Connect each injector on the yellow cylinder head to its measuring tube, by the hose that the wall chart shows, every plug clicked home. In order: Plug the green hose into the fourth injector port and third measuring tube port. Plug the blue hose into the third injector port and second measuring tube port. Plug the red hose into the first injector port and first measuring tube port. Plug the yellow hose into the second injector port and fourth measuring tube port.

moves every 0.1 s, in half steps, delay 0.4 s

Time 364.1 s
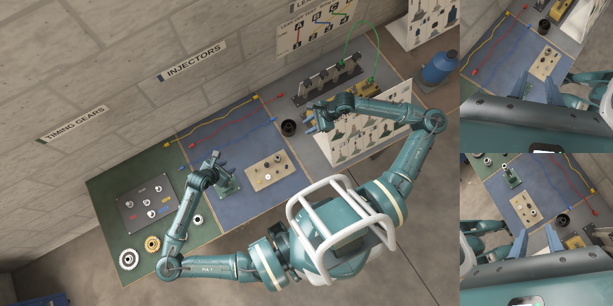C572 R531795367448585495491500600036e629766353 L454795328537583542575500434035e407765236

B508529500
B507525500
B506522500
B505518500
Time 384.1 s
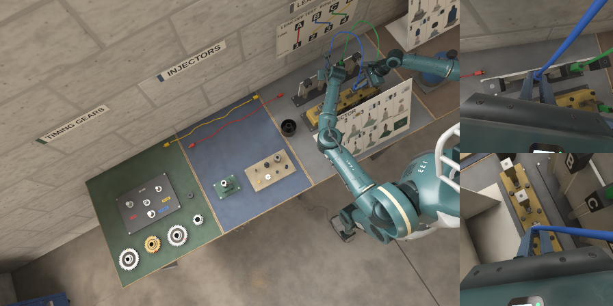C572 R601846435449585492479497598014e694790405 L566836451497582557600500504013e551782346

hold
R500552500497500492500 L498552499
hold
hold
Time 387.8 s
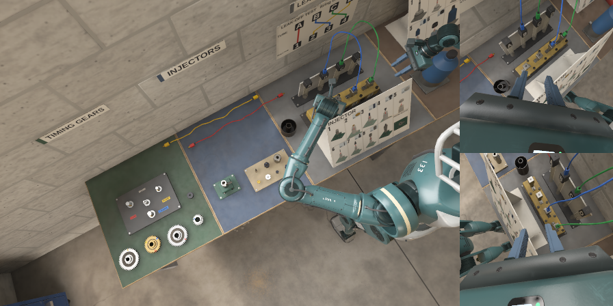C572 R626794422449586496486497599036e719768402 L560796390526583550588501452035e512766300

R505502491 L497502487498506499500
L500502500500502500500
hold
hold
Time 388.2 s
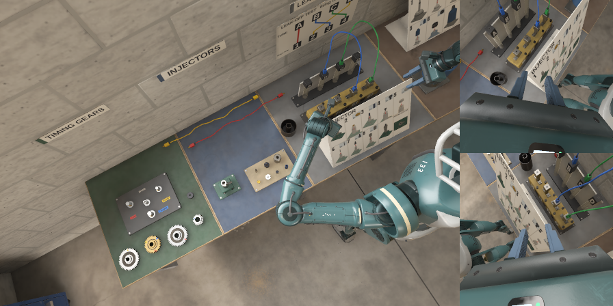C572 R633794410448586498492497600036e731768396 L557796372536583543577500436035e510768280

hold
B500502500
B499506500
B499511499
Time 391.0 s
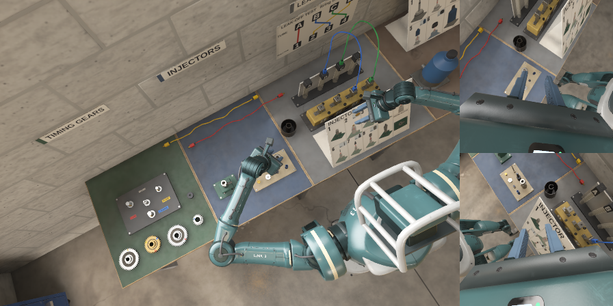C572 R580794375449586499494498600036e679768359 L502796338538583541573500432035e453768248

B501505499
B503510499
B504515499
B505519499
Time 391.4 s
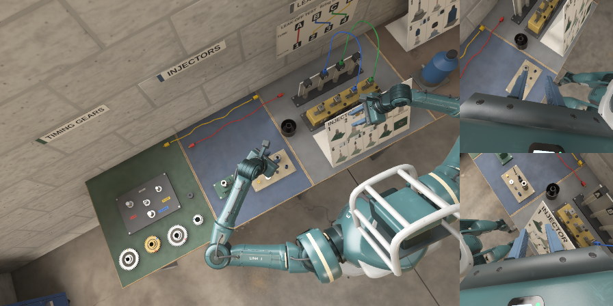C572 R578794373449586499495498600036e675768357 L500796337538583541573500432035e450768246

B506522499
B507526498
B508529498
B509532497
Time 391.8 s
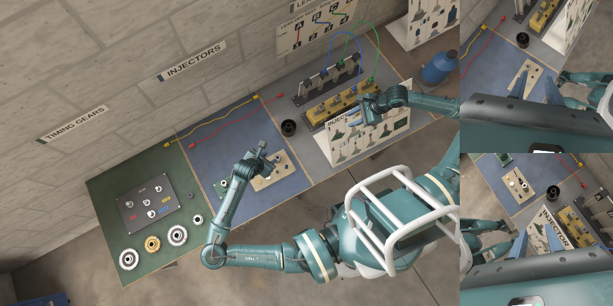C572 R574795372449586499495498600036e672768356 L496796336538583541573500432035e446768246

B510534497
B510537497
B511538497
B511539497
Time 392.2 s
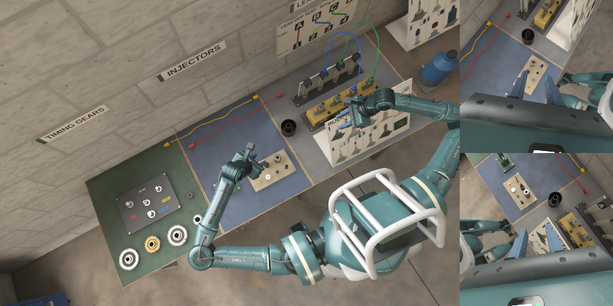C572 R565795371448586500495498600036e662768354 L487796335538583541573500431035e436768245

B511539497
B511540497
B511539497
B510537497
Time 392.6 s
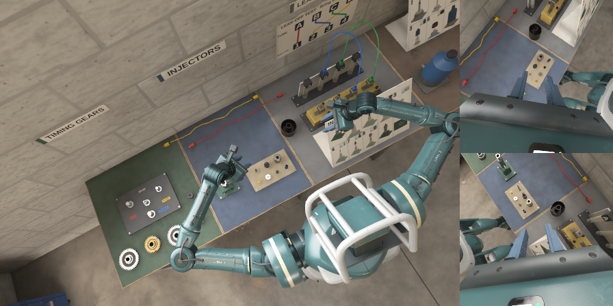C572 R548794368449586500496498600036e647768350 L470796333539583540572500431035e420768244

B510535498
B510534498
B509532498
B508529497
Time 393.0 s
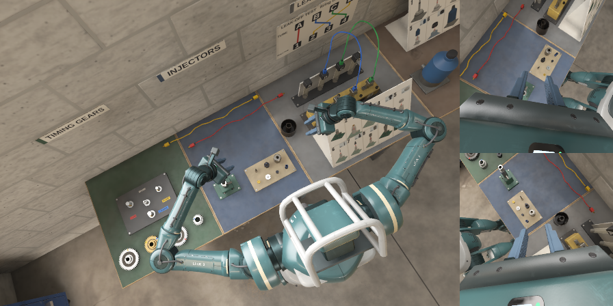C572 R534794366449586501497498600036e631768347 L455796331539583540571500430035e403768242

B507526498
B506522498
B505518499
B504513499
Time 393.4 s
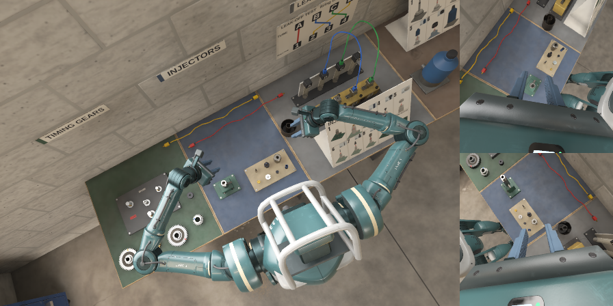C572 R520795364449586501498498600036e617768345 L441796330540583540571500430035e388768241

B502509499
hold
hold
hold
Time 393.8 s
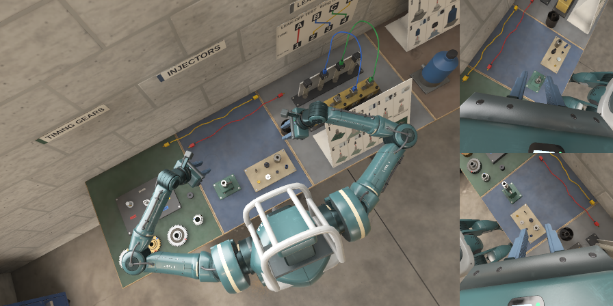C572 R510794363449586501498498600036e608768343 L431796329540583540571500429035e378768241

hold
hold
hold
hold
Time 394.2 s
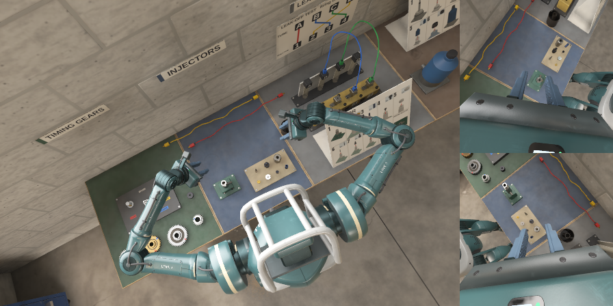C572 R509794362449586501498498600036e605768342 L430796329540583539570500429035e376768240

R500502504 L498502504499500502500
R494506528507498494500 L486506522498504510500
R487512560516494489500 L473514547496510520500
R482518592525490482500 L459522569493514532500
R480524611531488479500 L453526580490516539500
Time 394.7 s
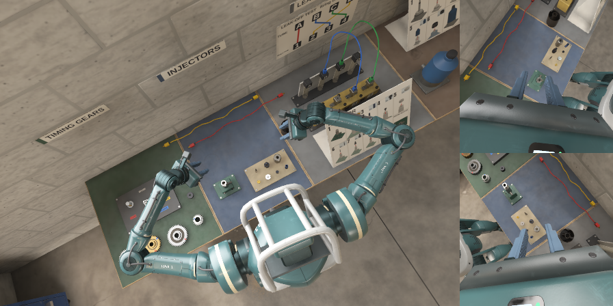C572 R509794362449586501498498600036e605768342 L430796329540583539570500429035e376768240

R483526619534486471500 L453528578488518543500
R487528621536484468500e427486532 L454528572487520545500e533476590
R493530612536482463500e430480526 L455528563487520545500
R499530604534482462500 L457528560487520545500
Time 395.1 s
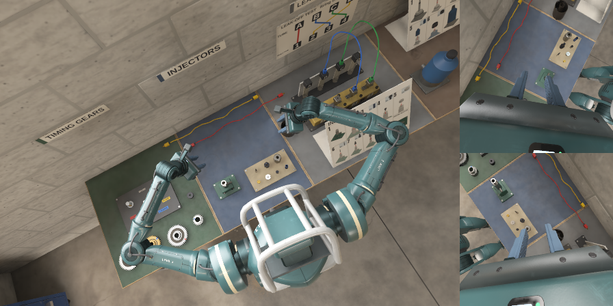C572 R507797373455589508494488599036e599768346 L425799337531589535566507425035e377767251

R503530593530482461500 L462530553485518544500
R507532586529482458500 L463528550485518546500
R508532577527482457500 L466530544485518546500
R508532571525480456500 L468530539485520544500
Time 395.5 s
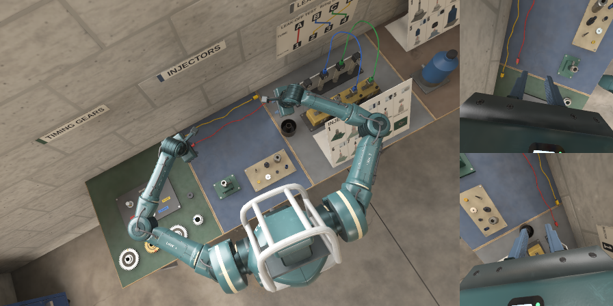C572 R505803397474593525478469592036e585766353 L415805353506597524550518415035e384763270

R510532568525480456500 L471532537484520543500
R510534563524482454500 L473532536483518545500e553498553
R510534557522482453500 L479532534483516545500
R508534551522482455500 L481530533484516543500
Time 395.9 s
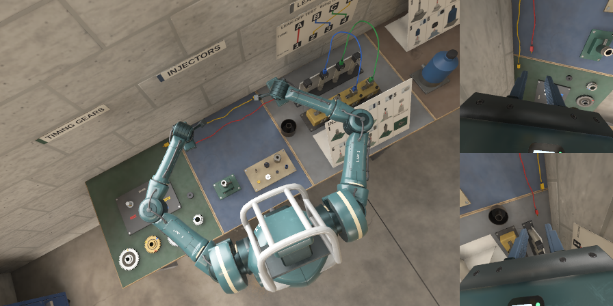C572 R506810415498591541456462581036e572765356 L408811363478596515532522408035e393762284

R508534547520482454500 L487534531484516543500
R505534544520484454500 L490534533484516543500
R502534540517484455500 L493532532484514543500
R500532535516486457500 L496528529487512540500
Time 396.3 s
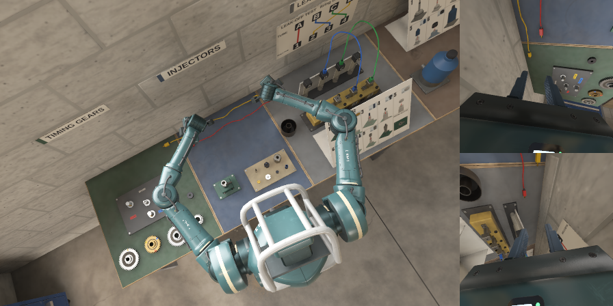C572 R509817428520581555434469568036e560767357 L403818371450586509512517402035e404762295

R500524526513488464500 L501522522489510535500
R499516517511492474500 L502518516492508525500
R500508509506496487500 L500508509496504514500
L500502504
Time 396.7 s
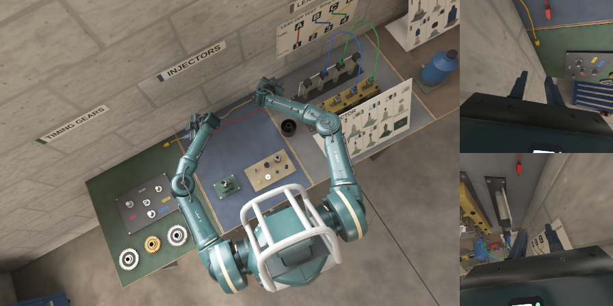C572 R511823437535566567420484558036e548772357 L401824377429570507499508400035e418768305

hold
R498500499
hold
L500502500
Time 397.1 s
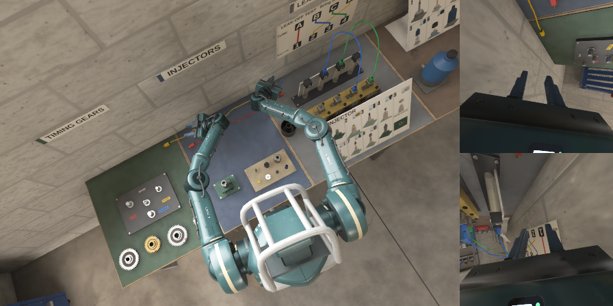C572 R511828442544550575414500551036e541777355 L401828382416553508491500400035e427774309

R500506500 L500508500
R500518500e498512499 L501518498e500514500
R500532500e498526499 L500532500e500526500
R500544500e500540500 L500542500e500540500
R500550500e498546499 L499548502e502546501
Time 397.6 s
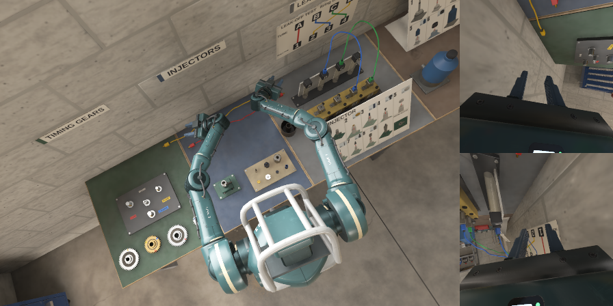C572 R511828442544550575414500551036e541777355 L401828382415553508491500400035e428775309

R500550500e498546499 L500550500e502548501
R500548500e500548500 L500550500e502548501
R500542500e500544500 L500544500e500544500
R500540500e500540500 L500540500e500540500
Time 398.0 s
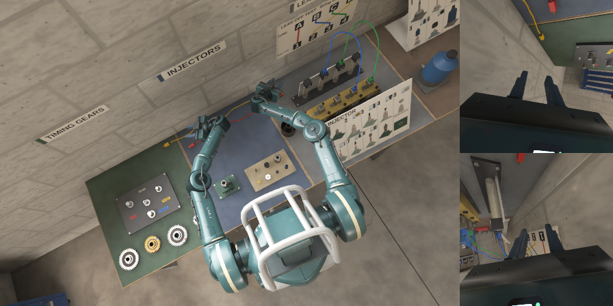C572 R511833442544550575414500551036e540782355 L401833381416553508491500400035e428780309

R500538500e500540500 L500538500e498540499
R500540500e500540500 L500538500e500540500
R502538501e500536500 L500536500e500536500
R500534500e500534500 L500534500e500534500
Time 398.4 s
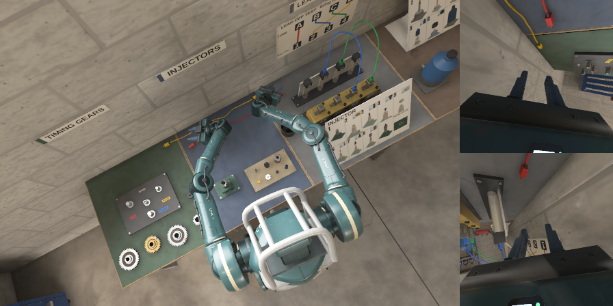C572 R511845442544550575414500551036e540792355 L401845382415553508491500400035e428790309

R500532500e500534500 L500534500e499532502
R500538500e500538500 L500538500e500538500
R500540500e500540500 L500538500e499538502
R500542500e500542500 L500542500e500542500
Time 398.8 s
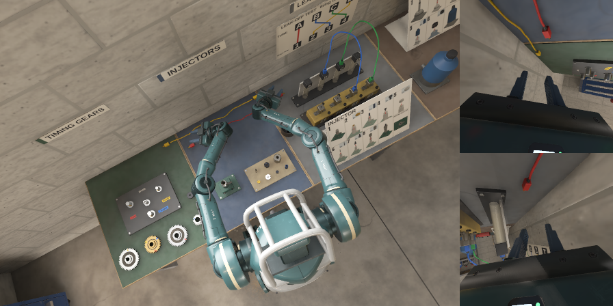C572 R511852442544550575414500551036e540800355 L401852382415553508491500400035e428798309

R500538500e500540500 L500540500e500540500
R500536500e502538501 L500538500e500538500
R500526500e504530502 L500524500e496530500
L500512500
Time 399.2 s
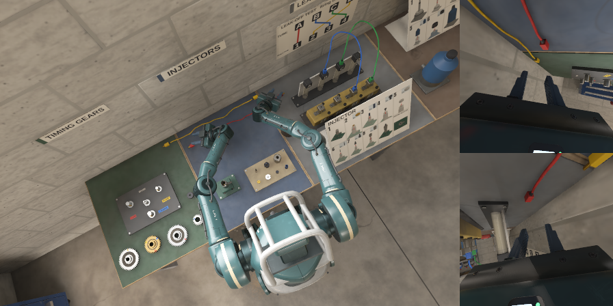C572 R511859442544550575414500551036e540808355 L401860382416553508491500400035e428806309

R500502500
hold
hold
hold
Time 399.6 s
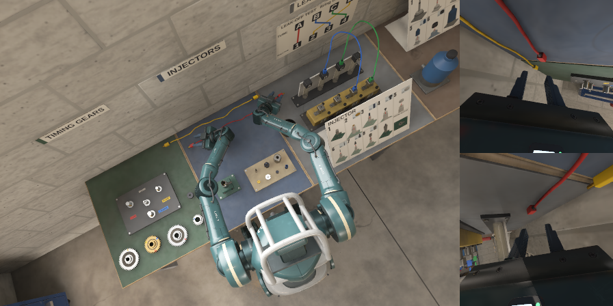C572 R511868442544550575414500551036e540815355 L401868382415553508491500400035e428813309

R510514511 L486514498
R519528521 L472528494
R524540526 L464540493498500499500
R516540522 L472540494
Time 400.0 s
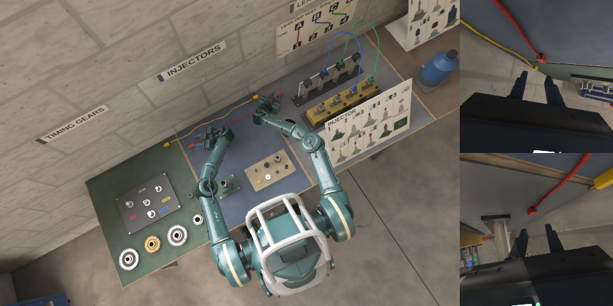C572 R511868442544550575414500551036e540816355 L401868382415553508491500400035e428814309

R512538514 L482536497
R504530506 L492530499
R500520500 L498520499
R500512500 L500510500
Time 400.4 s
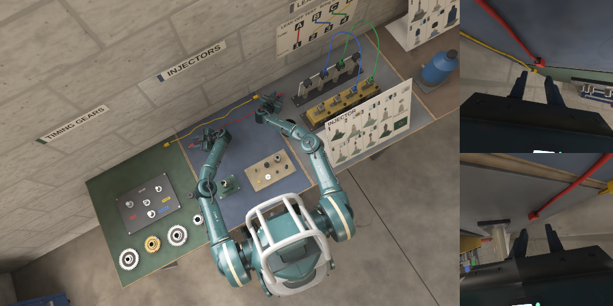C572 R513872444544550574414500551036e540819354 L397872381416553508491500400035e426817308

hold
hold
L502502501
R500502500500500500464 L502502501500502500464
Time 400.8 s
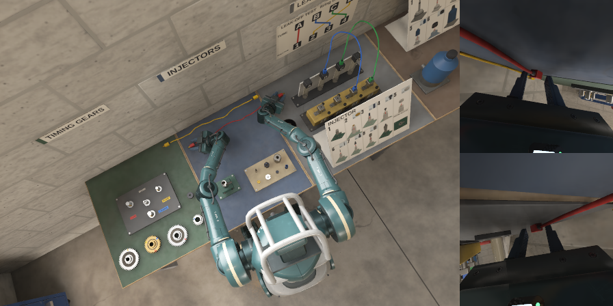C572 R516879447544550575414500551036e537824353 L394879380416553507491499400035e427821308

hold
L498500499
hold
hold
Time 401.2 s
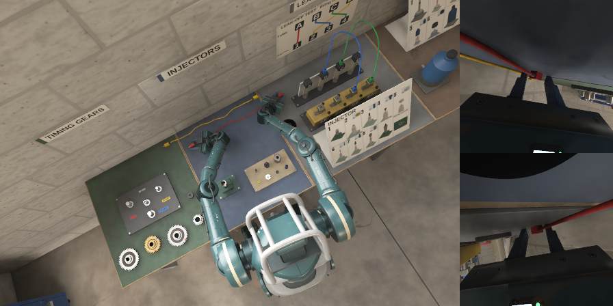C572 R516880447544550575414500551035e537825353 L394880380416553508491500400035e427821308

hold
hold
R506502502501500498500
hold
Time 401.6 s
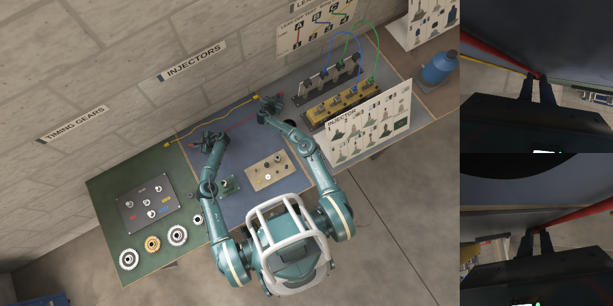C572 R515880447543550575414500550014e536825353 L395880381416553509490500401014e427821308

hold
R502474494 L503474497
R499448487 L512448497
R497434486 L517436496
R494444484 L516444498
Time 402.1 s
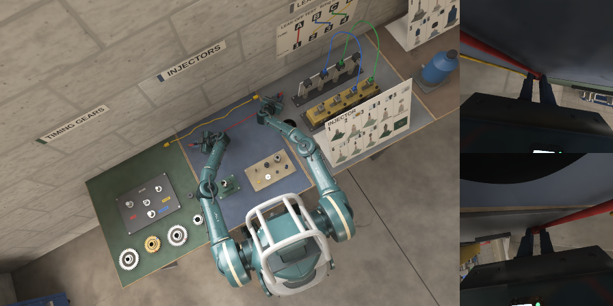C572 R515880447543550575413500550014e536825353 L394880381416554509490500401014e427821308

R495468491 L509468499
R499488497 L503488499
R500500500
hold
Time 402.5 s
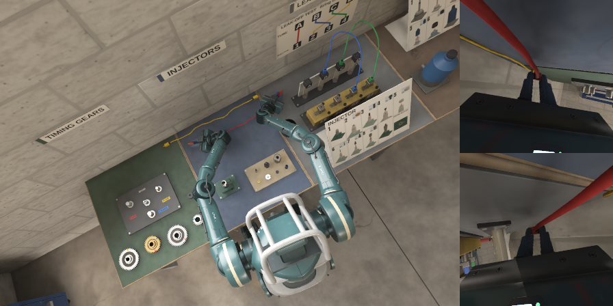C572 R514871444544550575414500550014e541819355 L397872380416553508490500401014e424815307

hold
hold
hold
R500494500e498488499 L500494500e503488503
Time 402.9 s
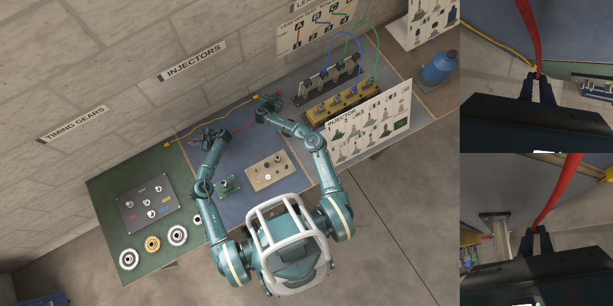C572 R514867443544550575414500550014e543816356 L398867380416553508490500400014e423813307

R500482500e498476499 L500482500e503476503
R500466500e500466500 L502466501e504466502
R500456500e500456500 L500458500e502460501
R500448500e502450501 L500448500e502452501
R500450500e504454500 L500450500e497452501
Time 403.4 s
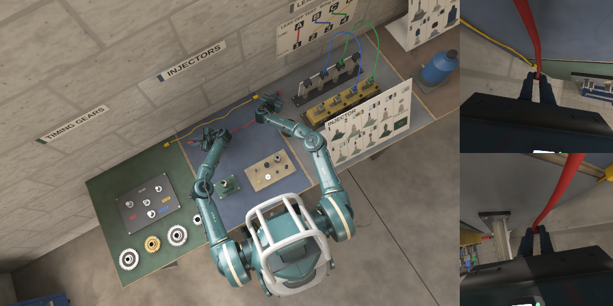C572 R514867443544550575414500550014e543815356 L398867380416553508490500400014e424812307

R500454500e503456499 L500454500e497456501
R500458500e500458500 L500458500e500460500
R500458500e500458500 L500458500e500460500
R500454500e500456500 L500454500e499454502
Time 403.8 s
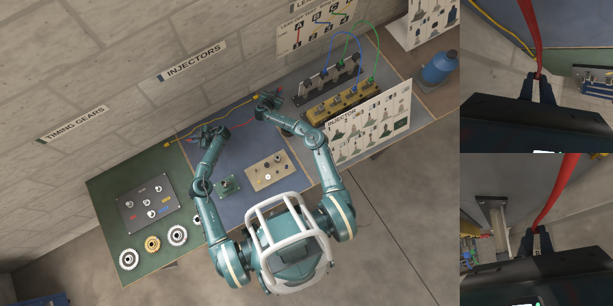C572 R513857443544550575414500550014e543807356 L398857380416553508490500400014e424803307

R500456500e501454498 L498454499e499454502
R500456500e500454500 L500456500e502456501
R500460500e500458500 L500460500e502460501
R500464500e500462500 L500464500e502464501
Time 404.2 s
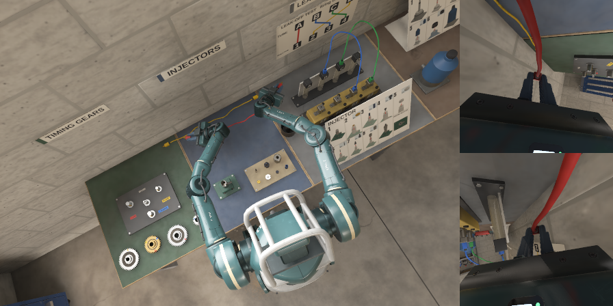C572 R514847443544550575414500550014e543797356 L398848380416553508490500400014e424794307

R500460500e500460500 L500460500e500460500
R500458500e500458500 L501458498e500458500
R500456500e500456500 L501456498e500456500
R500464500e499460497 L500464500e504462500
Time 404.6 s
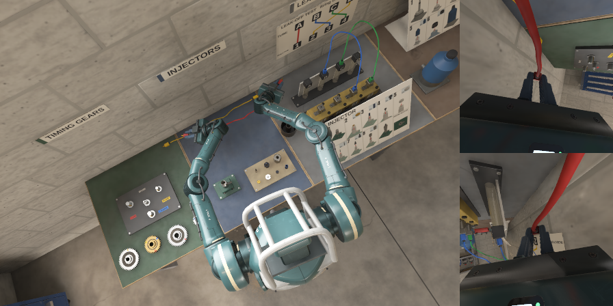C572 R514838443544550575414500550014e543788356 L398838380416553508490500400014e424785307

R500474500e498468499 L499474502e504470500
R500488500 L500488500e503486503
R500498500
hold
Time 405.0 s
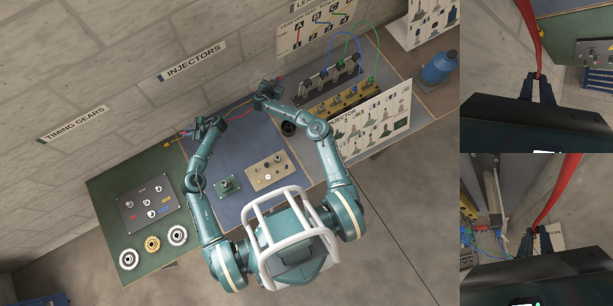C572 R514830443544550575414500550014e543780356 L398830380416553508490500400014e424776307

hold
hold
R504492476493506510500 L510494482505494489500
R508484451487512520500 L520488465510490478500
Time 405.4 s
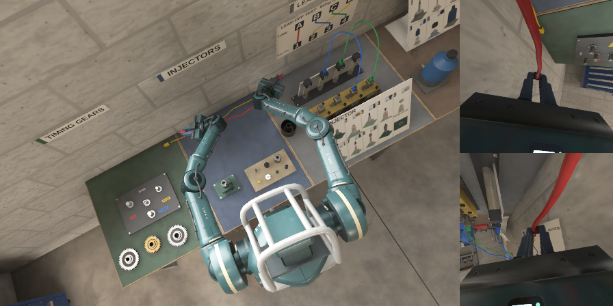C572 R514828443544550575414500550014e542775355 L398828380416553508490500400014e424772307

R510474426482518531500 L529478447512484466500
R509472408477522538500 L536474437516482459500
R508472401475524542500 L540470432517480455500
R509470399473524543500 L541470431518480453500e426472440
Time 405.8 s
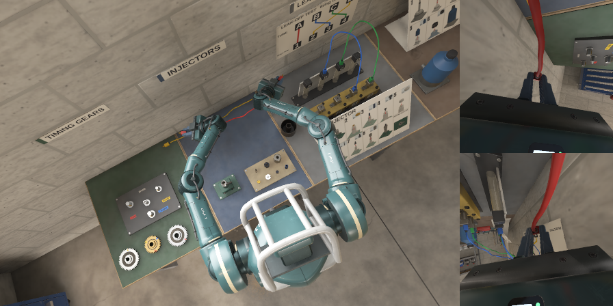C572 R514827440543554572415497553014e544774356 L399827378418557507493502400014e422771307

R506468400473524543500e571478496 L542468433518478453500e435474439
R504468404473524543500e569484493 L540468437518478453500
R502468405473526543500e563488490 L541468441516478453500
R498468408473526543500 L537466444516480453500
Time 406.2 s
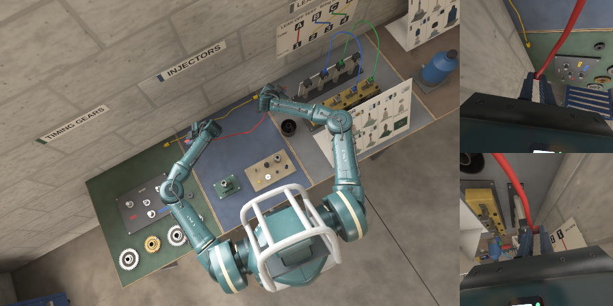C572 R515821422535574557426484566014e559768357 L406821365437578506507514401014e407764298

R497468411473524543500 L537466449518480453500
R493466414472524545500 L537464450519478451500
R492466418473524543500 L533466453516480453500
R491464420473524543500 L532462457518480453500
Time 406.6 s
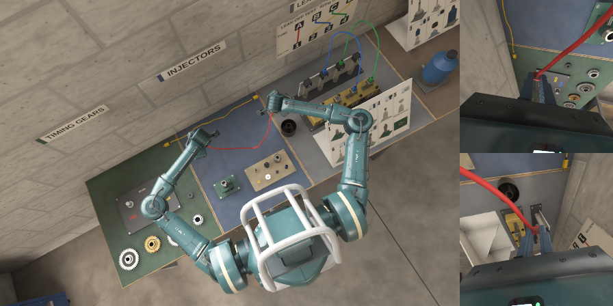C572 R515815402517591538445477580014e573764356 L414815352465593509528520406014e394761285

R490464422473524543500 L532462457518480453500
R488464421472524545500 L532462457518480453500
R488464423473524543500e558504471 L530460461518480453500
R490462428474522541500 L527462462516480457500
